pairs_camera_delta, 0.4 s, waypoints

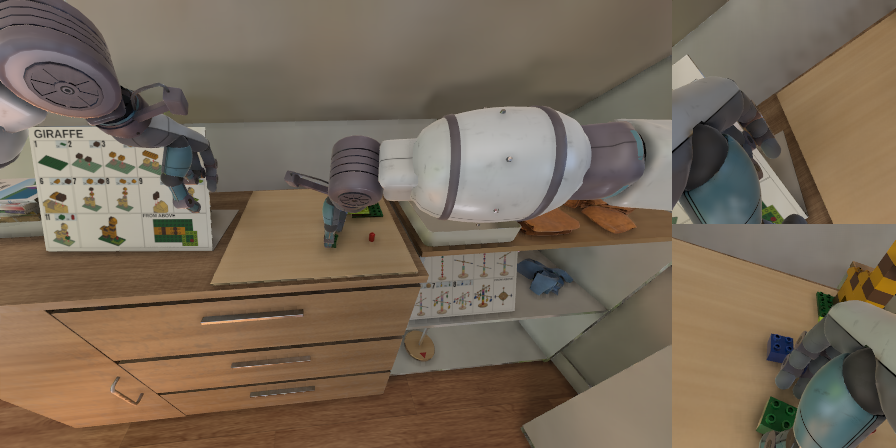R -11 20 565, -19 77 61, 18 -59 79, 45, tips 22 25 153, 29 90 155, 6 91 154. L -267 -57 452, -1 81 59, 6 59 -81, 40, tips 22 -16 145, 22 -100 147, 9 -54 93. Base. Camera 1246, 0 -80 -59

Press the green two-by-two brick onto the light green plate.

R: position x=+0 y=+8 z=+6 rotation rx=+0.1 ry=-0.2 rz=+0.3 grip=+1 thumb thumb_x=+0 thumb_y=+0 thumb_z=+0 middle middle_x=+0 middle_y=+0 middle_z=+0 | L: position x=+0 y=+0 z=-1 grip=+1 thumb thumb_x=+0 thumb_y=+0 thumb_z=+1 index index_x=+0 index_y=-1 index_z=+1 middle middle_x=+0 middle_y=+0 middle_z=+0 | base forward=+0 left=+0 turn_left=+0.0
